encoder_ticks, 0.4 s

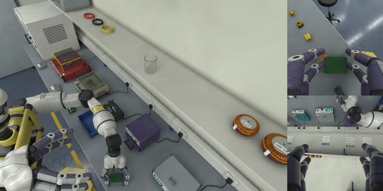R joints 132 58 -60 113 -84 97 131, 539 -363 683, 84 23 -50, -31 95 -8, 202, tips 29 -117 235, 29 116 235, -29 116 235, -29 -116 235. L joints 92 -2 -88 74 -75 68 -121, 645 -294 39, -11 -45 -89, -97 24 0, 78, tips 29 51 235, 29 -52 234, -29 -51 234, -29 52 234. Torso joints 566. Camera 733 -703 1350, 18 66 -73, 97 -26 0
3555,2711,1369,3336,1092,3155,3540,202,29,-117,235,29,116,235,-29,116,235,-29,-116,235,3092,2030,1042,2887,1196,2819,671,78,29,51,235,29,-52,234,-29,-51,234,-29,52,234,566

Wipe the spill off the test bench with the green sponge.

3555,2710,1369,3336,1093,3155,3541,202,29,-117,235,29,116,235,-29,116,235,-29,-116,235,3079,1962,1062,2689,1219,2867,539,78,29,52,235,29,-52,235,-29,-48,234,-29,47,235,566
